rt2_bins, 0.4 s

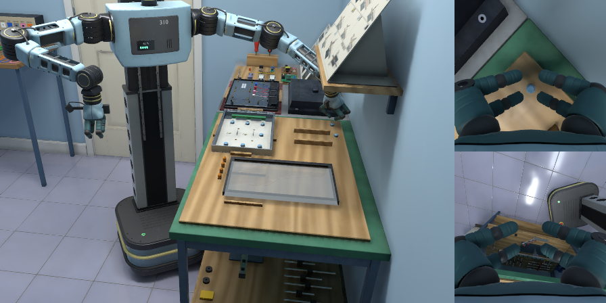R 373 -289 111, -1 -1 -100, -97 26 0, 28, tips 19 -22 109, 19 22 109, -19 23 109, -19 -23 109. L 399 715 45, -11 38 -92, 97 26 -1, 19, tips 19 18 109, 19 -17 109, -19 -17 109, -19 17 109. Base. Camera 1775 -388 777, -81 35 -47, 38 92 2

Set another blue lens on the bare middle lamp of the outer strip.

0 128 128 128 128 128 128 190 128 128 128 128 128 128 128 128 128 128 128 128 127 128 128 129 128 128 213 128 128 128 128 128 128 128 128 128 128 128 128 128 128 128
